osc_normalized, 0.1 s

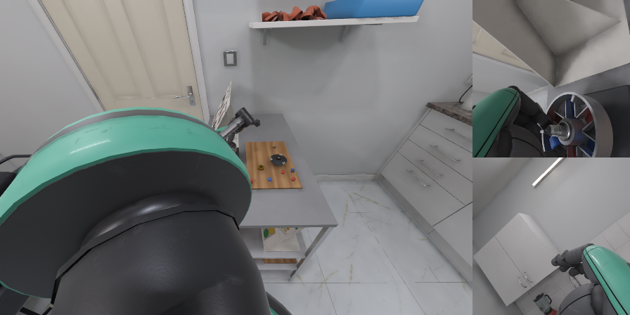R 511 -246 642, 82 57 4, 51 -76 40, 96, tips 15 -12 123, 21 106 124, 4 106 125, -13 107 122, -28 104 102. L 274 686 92, -35 -4 -94, 12 -99 0, 5, tips 15 -33 124, 16 -61 125, 7 -45 62, -10 -43 55, -22 -42 51. Base. Head 63 40. Camera 53 76 569, 33 69 -65, 89 -45 -3

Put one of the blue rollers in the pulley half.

[0.000, 0.000, 0.000, 0.000, 0.000, 0.000, -1.00, 0.000, 0.000, 0.000, 0.000, 0.000, 0.000, 0.000, 0.000, 0.000, 0.000, 0.000, 0.000, 0.000, 0.000, 0.000, 0.000, 0.000, 0.000, 0.000, 0.000, 0.000, 0.87, 0.000, 0.000, 0.000, 0.000, 0.000, 0.000, 0.000, 0.000, 0.000, 0.000, 0.000, 0.000, 0.000, 0.000, 0.000, 0.000, 0.000, 0.000, 0.000, 0.000]
